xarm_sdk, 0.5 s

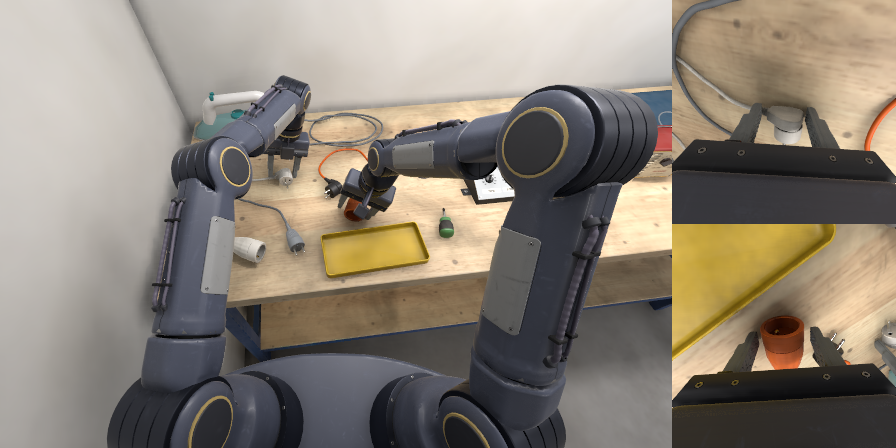R 518 -44 27, 20 24 -95, 26 92 29, 66. L 649 154 23, -12 22 -97, 17 -96 -23, 56. Camera 46 1 628, 58 1 -82, 1 -100 0
right.set_servo_cartesian([518.1, -43.7, 27.3, 163.0, 6.8, 162.3])
right.set_gripper_position(507)
left.set_servo_cartesian([648.6, 154.3, 23.4, -166.4, 4.2, 11.1])
left.set_gripper_position(430)

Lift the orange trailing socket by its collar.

right.set_servo_cartesian([518.1, -43.7, 27.7, 163.0, 6.7, 162.3])
right.set_gripper_position(305)
left.set_servo_cartesian([649.1, 154.7, 23.4, -166.3, 4.4, 11.2])
left.set_gripper_position(276)
